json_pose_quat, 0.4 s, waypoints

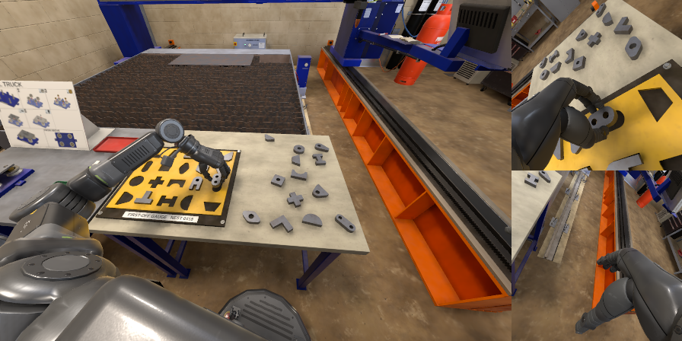R 332 -400 1062, 0 0 -100, 100 0 0, 96, tips 15 -12 123, 21 106 124, 4 106 125, -13 107 122, -28 104 102. L 416 310 913, 0 0 -100, -34 94 0, 27, tips 15 -25 124, 24 -67 126, 6 -67 125, -10 -42 56, -22 -42 51. Base. Head 20 45. Camera 83 28 1391, 64 24 -73, 34 -94 -1
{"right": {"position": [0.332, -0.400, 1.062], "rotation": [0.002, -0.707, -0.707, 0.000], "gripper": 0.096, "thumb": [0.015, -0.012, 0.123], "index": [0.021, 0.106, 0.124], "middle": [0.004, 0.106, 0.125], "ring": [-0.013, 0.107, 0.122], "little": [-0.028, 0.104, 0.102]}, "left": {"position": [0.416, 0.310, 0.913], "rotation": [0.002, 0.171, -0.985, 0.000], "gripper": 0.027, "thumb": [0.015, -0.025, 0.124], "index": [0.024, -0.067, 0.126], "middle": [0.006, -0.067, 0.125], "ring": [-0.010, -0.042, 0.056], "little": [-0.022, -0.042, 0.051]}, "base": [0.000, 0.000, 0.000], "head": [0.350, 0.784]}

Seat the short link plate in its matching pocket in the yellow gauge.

{"left": {"position": [0.413, 0.312, 0.899], "rotation": [0.004, 0.136, -0.991, 0.001], "gripper": 0.012, "thumb": [0.017, -0.041, 0.121], "index": [0.023, -0.058, 0.124], "middle": [0.006, -0.060, 0.122]}}
